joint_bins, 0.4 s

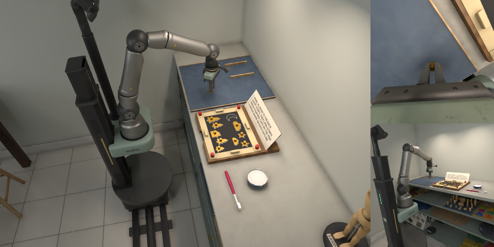R joints -6 13 0 103 0 63 41, 500 45 70, 0 0 -100, -59 -81 0, 11. Torso joints 280. Base. Camera 232 -1123 1010, 6 70 -71, 98 -16 -8

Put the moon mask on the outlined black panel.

143 131 131 124 127 129 59 0 128 128 128 128
